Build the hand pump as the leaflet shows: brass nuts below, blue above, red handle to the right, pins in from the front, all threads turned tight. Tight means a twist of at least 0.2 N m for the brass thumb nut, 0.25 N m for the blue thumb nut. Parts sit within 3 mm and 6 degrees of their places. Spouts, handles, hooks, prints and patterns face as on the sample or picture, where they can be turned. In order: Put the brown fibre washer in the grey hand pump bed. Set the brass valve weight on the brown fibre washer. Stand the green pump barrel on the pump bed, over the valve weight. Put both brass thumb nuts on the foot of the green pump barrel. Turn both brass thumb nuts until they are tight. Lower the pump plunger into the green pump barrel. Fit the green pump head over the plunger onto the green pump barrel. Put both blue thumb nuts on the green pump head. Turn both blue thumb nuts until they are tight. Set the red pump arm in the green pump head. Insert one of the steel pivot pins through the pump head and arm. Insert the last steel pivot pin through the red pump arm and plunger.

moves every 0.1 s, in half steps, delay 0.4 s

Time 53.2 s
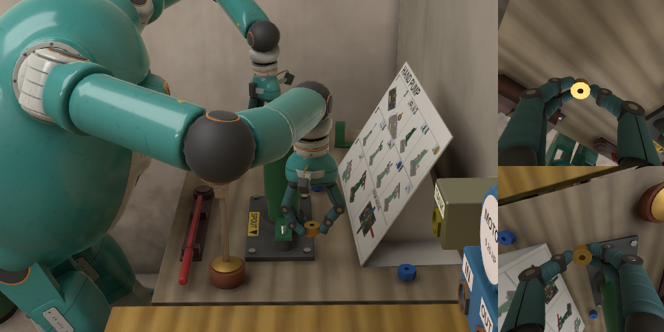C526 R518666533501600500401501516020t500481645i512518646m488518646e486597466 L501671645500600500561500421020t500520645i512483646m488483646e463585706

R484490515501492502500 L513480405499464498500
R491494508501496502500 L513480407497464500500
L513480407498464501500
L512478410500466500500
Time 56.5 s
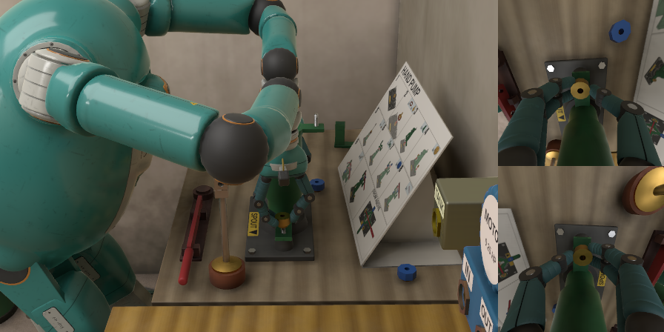C526 R507670545500600500400500494019t500482645i512518646m488518646e490601472 L508669586500600500599500485019t500519645i512484647m488483646e503604661

R500508500 L500506500
R500514500 L500514500
R500510500
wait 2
R498500501499502498500t500518492i500485495 L500502500t500481492i500514494m500517493
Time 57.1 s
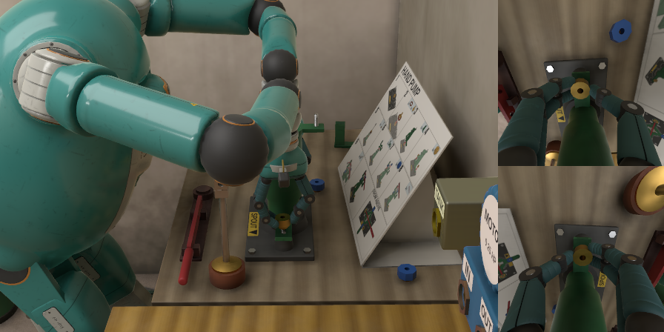C526 R507671545500600500400500494019t500482645i512518646m488518646e490601472 L508670586500600500599500485019t500519645i512484647m488483646e503605661

R498500501500512500500t500516493i500487495m500486495 L503502500500510500500t500483493i500512495m500515494
R497500500500548500500t500515494i500488496m500487496e500498500 L502502499501546502500t500484494i500511496m500514495
R499498498500586500500t500515494i500489496m500489496 L502502499500584500500t500486494i500510496m500513495
R499498498501604502500t500514495i500490497 L502502499500600500500t500486495i500510497
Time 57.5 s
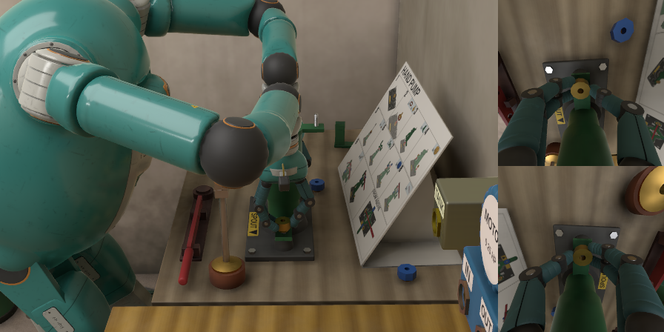C526 R507672545500600500400500494019t500482645i512518646m488518646e490602472 L508671586500600500599500485019t500519645i512484646m488484646e502606661

R499500498501600502500t500511497i500493498m500492498 L502502499500596500500t500490497i500507498m500510497
R500502500500562500500t500504499i500497499m500497499 L502504499500560500500t500496499i500503499m500503499
R500502500500520500500t500499500i500501500m500501500 L502506499500518500500t500501500i500499500m500499500
R500504500500498500500t500498500i500502500m500502500 L502508499500498500500t500502500i500498500m500498500
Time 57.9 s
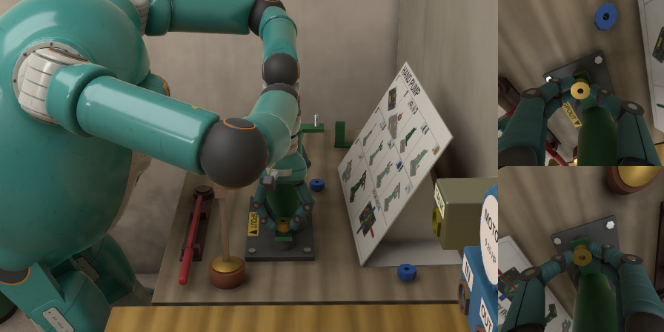C526 R507672545500600500407500537019t500481645i512518646m488518646e490602473 L508671586500600500584500446019t500519645i512483646m488483646e503604661

R500504500500484500500t500497500i500503500m500503500 L500506500500486500500t500503500i500497500m500497500
R500502500500450500500t500497500i500504500m500504500 L501506502500450497500t500504500i500496500m500497500
R500500500500414500500 L501502502500414497500t500504500m500497500e498506501
R501500502499398498500i500502500 L500500500499398498500t500501500
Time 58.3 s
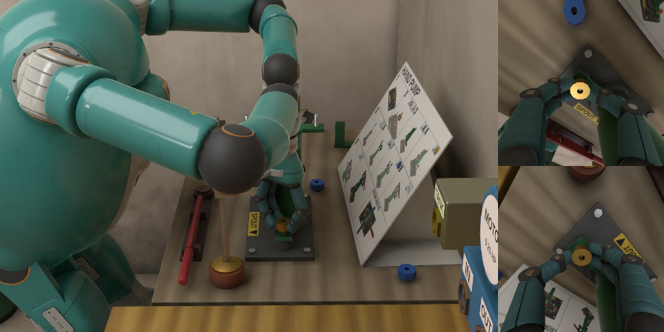C526 R506672545500600500427500568022t500480646i512519646m488519646e489605472 L508672586500600500560500420022t500520645i512482646m488482646e503603661

R501498502499394498500t500499500i500501500 L501498502499394498500i500498500m500498500
R500500503500394500500t500499500i500501500m500501500 L501500502500394500500t500500501i500498500m500498500
R500500500500396500500t500504500i500497500m500496500e505482503 L501500502499394498500t500497500i500504500m500504500
R500500500499396498500t500505500i500496500 L498502501499394498500t500495500e497512503
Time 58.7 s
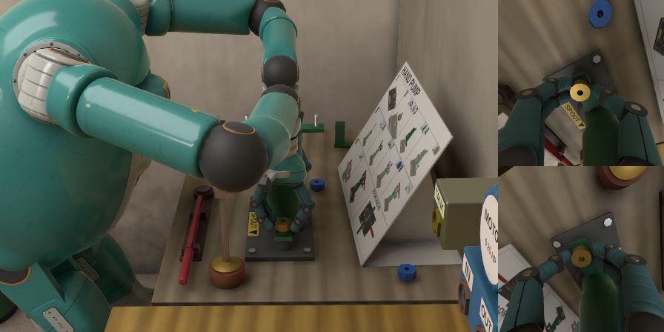C526 R506673545500600500404500529029t500477646i512522646m488523646e490604472 L508672586500600500589500454029t500525645i512478646m488478646e503605661

R498498501499402498500t500505500m500495500 L500500503499402498500
R500498503500442500500t500500499i500496500m500495500 L501498502500444500500t500495500i500505500m500505500
R498502501500492500500i500496500 L500500500500492500500t500498499i500502499m500502499
R500502500500546500500t500504499i500499500m500499500 L502500499500546500500t500494497i500505498m500506498
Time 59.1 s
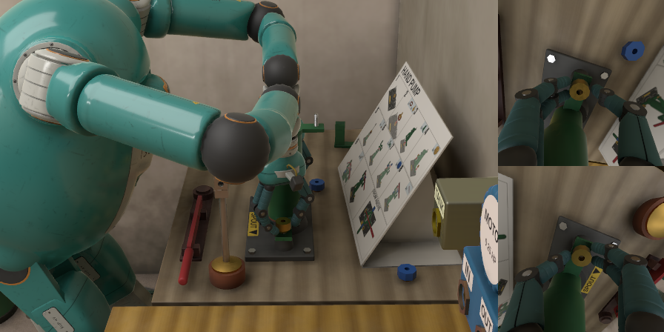C526 R507673545500600500412500452027t500477646i512522646m488522646e490601473 L508672586500600500595500532028t500523646i512478646m488478646e502608661

R500500500501586502500t500510497i500496498m500496498 L502500499501586502500t500489496i500508497m500509497
R500500500501604502500t500515496i500494498m500492497 L502500499501604502500t500488496i500509497m500509497
R502500499500606500500t500512496m500492497 L500500497501606502500i500510497m500510497
R499500498500606500500t500512496i500493498m500492497 L499498498500606500500t500489496
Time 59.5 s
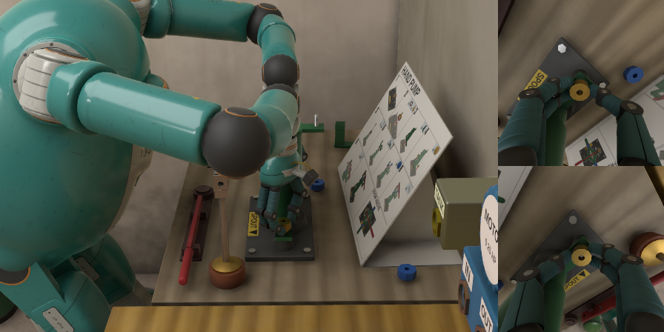C526 R506673545500600500429500430023t500478645i512518646m488518647e491599473 L508672587500600500582500557023t500520646i512481647m488480647e501610662

R499500498501608502500t500512496i500492498m500491497e497508497 L499498498500608500500e504480499
R499500498501608502500 L499500498501608502500
R499500498500598500500t500509497i500494498m500493498 L499498498501600502500t500491497i500507498m500507498
R499500498500560500500t500503499i500498499m500498499 L499498498501560502500t500497499i500502499m500503499
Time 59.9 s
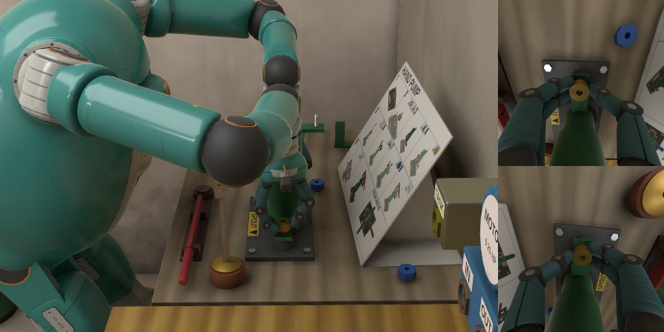C526 R507673545500600500400500499020t500481645i512518646m488518646e490602473 L508672586500600500599500484020t500518645i512482646m488481646e502607661

R500500500500518500500t500499500i500501500m500501500 L500500500500518500500t500501500i500499500m500499500
R500500500500498500500t500498500i500502500m500502500 L500500500500496500500t500502500i500498500m500498500
R500500500500486500500t500497500i500503500m500503500 L498498501500484500500t500503500i500497500m500497500
R500500500500450500500t500496500i500504500m500504500 L500500500500450500500t500503500i500497500m500496500
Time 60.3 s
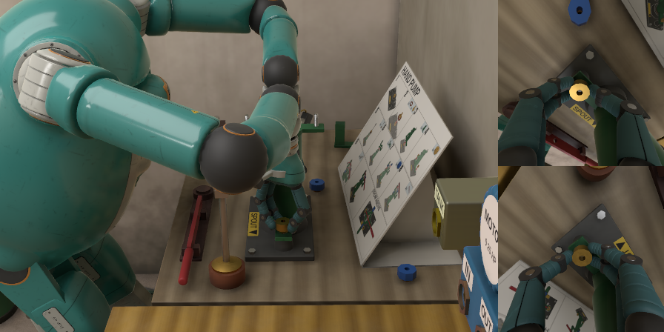C526 R507673545500600500425500566020t500481645i512518646m488518646e490604472 L508672586500600500562500422020t500519645i512482646m488481646e503604660

R500500500499414498500m500503500 L501500502499414498500t500503500m500497500
R501500502499398498500m500502500 L500500503499398498500i500498500e495510504
R500500503500396500500m500501500 L500500503499396498500t500502500
R500500503500394500500t500499500i500501500m500501500 L501500502499396498500i500499500
